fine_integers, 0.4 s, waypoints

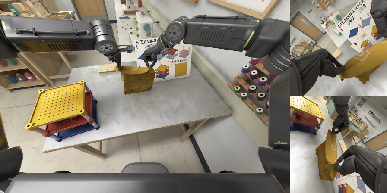R 563 -25 251, 0 0 -100, 53 85 1, 0, tips 11 34 103, 14 45 104, 6 38 53, -8 36 47, -18 35 43. L 564 128 251, 0 0 -100, -99 -14 0, 0, tips 12 -34 105, 14 -45 106, 5 -38 53, -8 -36 47, -18 -35 43. Base. Head 0 52. Camera 129 0 562, 61 0 -79, 0 -100 0
56293,-2454,25137,8612,30195,87,0,1141,3402,10299,1396,4526,10376,582,3800,5266,-816,3613,4702,-1838,3532,4298,56400,12843,25076,-23666,20656,6,0,1224,-3381,10468,1357,-4541,10579,526,-3762,5281,-848,-3636,4711,-1839,-3534,4273,0,0,0,-12,9077

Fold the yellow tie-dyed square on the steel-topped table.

56301,-2447,25130,8612,30199,85,0,1413,4008,10094,1488,3961,10160,579,3751,5302,-825,3559,4671,-1790,3454,4364,56416,12854,25071,-23670,20657,6,0,1373,-4567,10058,1546,-3269,10089,524,-3713,5319,-858,-3622,4679,-1809,-3537,4279,-5,-6,5,2,9078
